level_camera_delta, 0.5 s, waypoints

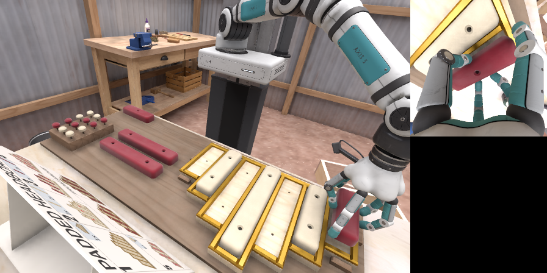R 380 386 323, 0 100 0, 84 0 -54, 52, tips 0 -34 146, 89 -29 145, 20 27 146, -20 27 146, -89 -29 145. Base. Camera 474, 5 54 84, 100 -9 0

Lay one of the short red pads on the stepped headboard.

R501523501500500500485t500509497i500500500m498493498r502493498l500500500 B500500500
